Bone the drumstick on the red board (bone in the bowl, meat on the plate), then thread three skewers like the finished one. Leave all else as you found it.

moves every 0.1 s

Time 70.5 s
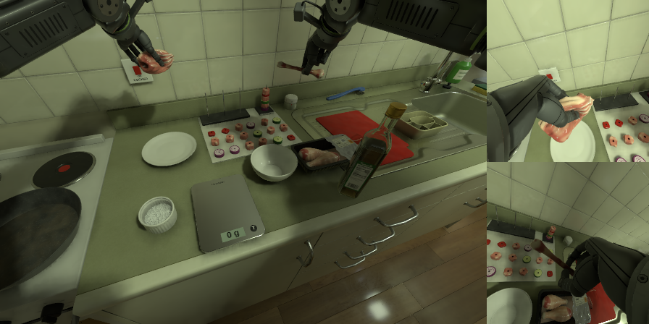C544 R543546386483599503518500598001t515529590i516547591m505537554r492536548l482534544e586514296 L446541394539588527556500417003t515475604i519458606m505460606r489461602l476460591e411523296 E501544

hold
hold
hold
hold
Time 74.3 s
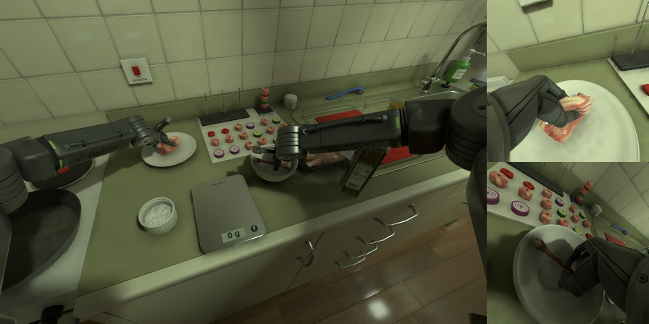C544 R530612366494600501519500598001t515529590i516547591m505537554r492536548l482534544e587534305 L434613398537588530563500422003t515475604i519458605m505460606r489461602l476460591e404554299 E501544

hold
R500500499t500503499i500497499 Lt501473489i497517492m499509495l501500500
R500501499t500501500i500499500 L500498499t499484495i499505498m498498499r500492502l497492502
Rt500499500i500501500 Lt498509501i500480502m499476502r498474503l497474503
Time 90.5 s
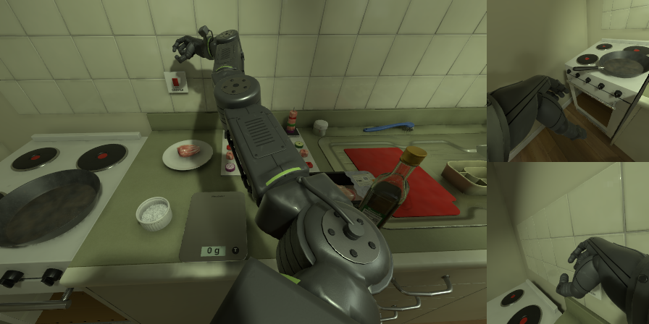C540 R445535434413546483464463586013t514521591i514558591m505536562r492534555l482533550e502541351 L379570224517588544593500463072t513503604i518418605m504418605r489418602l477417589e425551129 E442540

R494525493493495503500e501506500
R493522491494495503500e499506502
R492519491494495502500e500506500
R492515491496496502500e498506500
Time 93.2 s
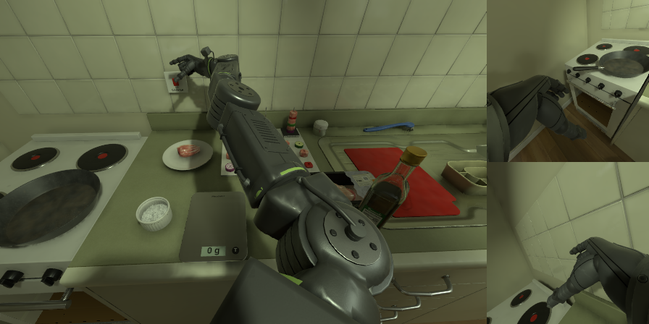C540 R444545436408536482470468590061t512490603i513589604m505536562r492534555l482533550e499542350 L379570224517588544593500463072t513503604i518418605m504418605r489418602l477417589e426551129 E442540

R544487533503529502500e489475490
R554491532502533500500e488470487
R564498527499537498500e486467483
R572508517496539495500e486463480
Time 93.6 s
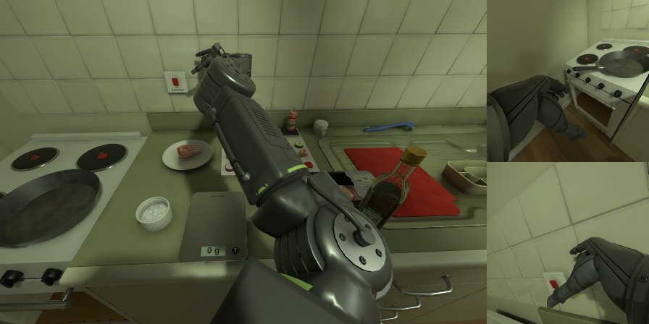C540 R463543448409536520507466594061t512490603i513589604m505536562r492534555l482533550e495532346 L379570224517588544593500463072t513503604i518418605m504418605r489418602l477417589e425551129 E442540

R578520503492540492500e487459477
R580532487487538490500e489458473
R579542469483536488500e491458471
R574550453479532486500e494459469
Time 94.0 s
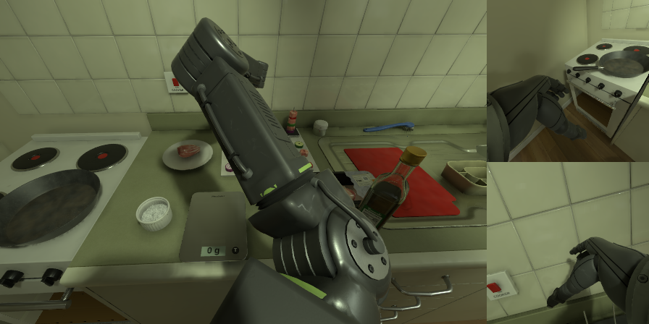C540 R488552446427548548541475588061t512490603i513589604m505536562r492534555l482533550e491518337 L379570224517588544593500463072t513503604i518418605m504418605r489418602l477417589e425551129 E442540

R566554437476528484500e497461468
R558555426474523483500e499463467
R549552419473519484500e502466468
R540547418474515485500e504469471
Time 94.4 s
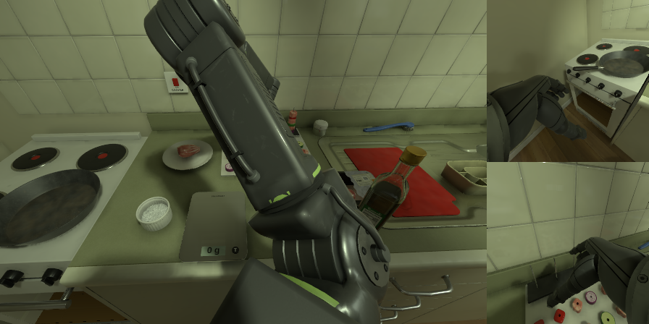C540 R512574420456576548565490575061t512490603i513589604m505536562r492534555l482533550e490505326 L379570224517588544593500463072t513503604i518418605m504418605r489418602l477417589e425551130 E442540

R533540422476511487500
R525531432479507489500
R519523446483505492500
R512515463488503494500
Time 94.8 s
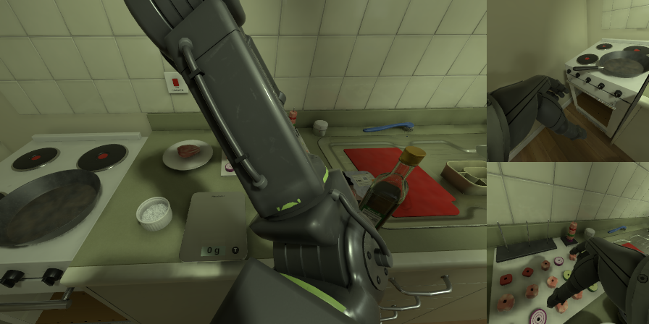C540 R521585397470589533571498570061t512490603i513589604m505536562r492534555l482533550e490499318 L379570224517588544593500463072t513503604i518418605m504418605r489418602l477417589e425551130 E442540

R507508479493501497500
hold
hold
R501501500499500500500
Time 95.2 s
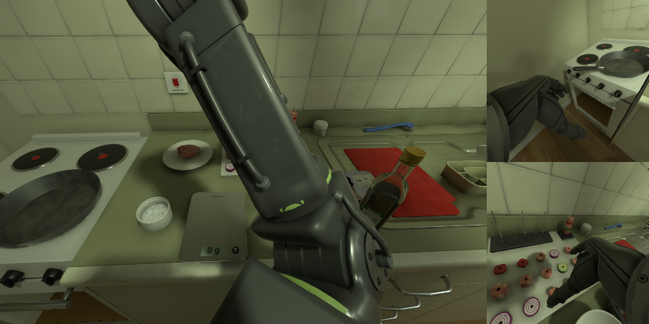C540 R522586394472591529571500570061t512490603i513589604m505536562r492534555l482533550e491497317 L379570224517588544593500463072t513503604i518418605m504418605r489418602l477417589e425551130 E442540

R501500500
R501500500t500501500i500499500
R504505507t500506501i499493501e505504509
R509513518t500511501i500489501
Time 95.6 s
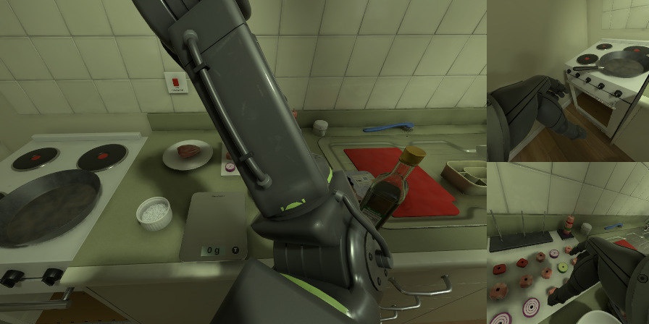C540 R522587395472591529572500570054t513493604i512585605m505536562r492534555l482533550e492497317 L379570224517588544593500463072t513503604i518418605m504418605r489418602l477417589e425551130 E442540

R514522530t500514501i500486501
R518528539t500506501i500494501
R520531543t500501500i500498500
R521532545t500503500i500497500
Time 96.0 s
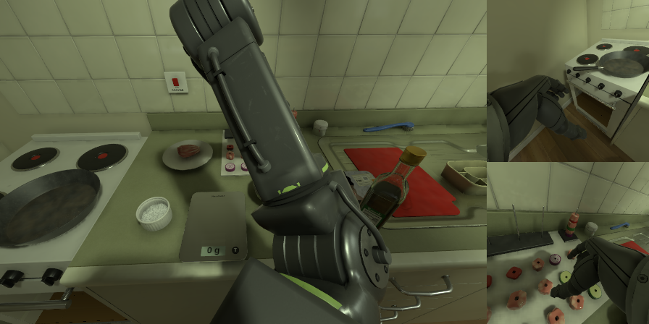C540 R527595406471592528571500570042t513502605i513576606m505536562r492534555l482533550e496505330 L379570224517588544593500463072t513503604i518418605m504418605r489418602l477417589e425551130 E442540

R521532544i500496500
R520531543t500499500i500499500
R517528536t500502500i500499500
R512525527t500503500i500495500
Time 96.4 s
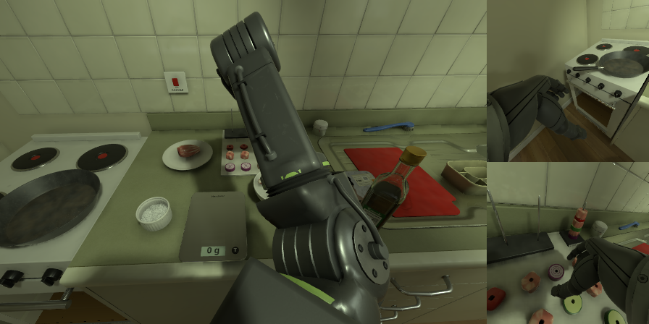C540 R533606421472592528571501570038t513504605i513573605m505536562r492534555l482533550e505516343 L379570224517588544593500463072t513503604i518418605m504418605r489418602l477417589e425551129 E442540

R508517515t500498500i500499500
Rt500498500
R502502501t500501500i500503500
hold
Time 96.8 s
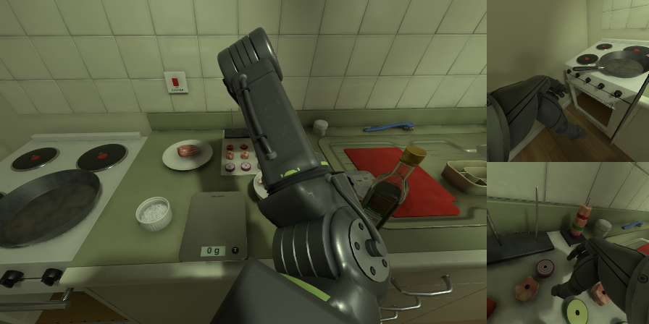C540 R535611425472591529571500570037t512505605i513572605m505536562r492534555l482533550e507521346 L379570224517588544593500463072t513503604i518418605m504418605r489418602l477417589e425551129 E442540

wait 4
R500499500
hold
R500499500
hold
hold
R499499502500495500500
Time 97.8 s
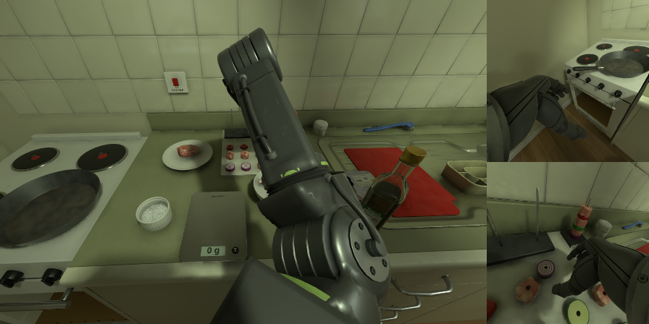C540 R535611425472591529571500570036t513506605i513573605m505536562r492534555l482533550e507521346 L379570224517588544593500463072t513503604i518418605m504418605r489418602l477417589e425551129 E442540

R498498505500489500500
R497497508500483500500e529494504
R497496509500481500500e537494505
R497496510500480501500e542495504
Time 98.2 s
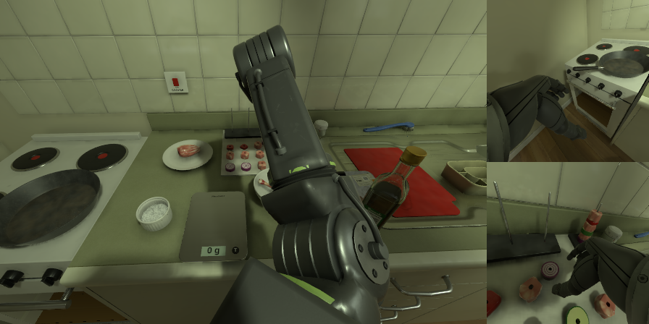C540 R534610427468592525561500579036t513506605i513573605m505536562r492534555l482533550e516520348 L379570224517588544593500463072t513503604i518418605m504418605r489418602l477417589e425551129 E442540

R497496510500480500500
R496496511500480500500e536503504
R495497511500480500500e524508504
R497500508500484501500e513511505
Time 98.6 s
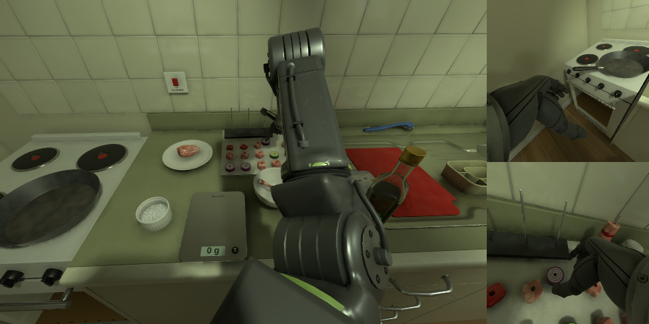C540 R531609431463592515538500593036t513506605i513573605m505536562r492534555l482533550e528520349 L379570224517588544593500463072t513503604i518418605m504418605r489418602l477417589e425551130 E442540

R498504505500488501500
R499504502500493500500
hold
hold
